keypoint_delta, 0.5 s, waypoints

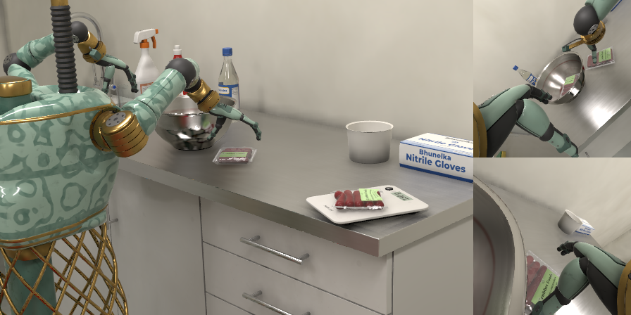R -28 533 2030, 7 98 17, 99 -4 -15, 81, tips 13 -27 94, 18 105 94, 3 106 95. L -332 403 2083, 3 100 2, -75 3 -66, 81, tips 13 10 103, 18 -89 104, 3 -89 105. Camera 588, -1 28 96, 100 4 0

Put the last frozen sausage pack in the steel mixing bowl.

R500541502500501499500501500t500509505i500494504m500495502 L500500500501500500501500500
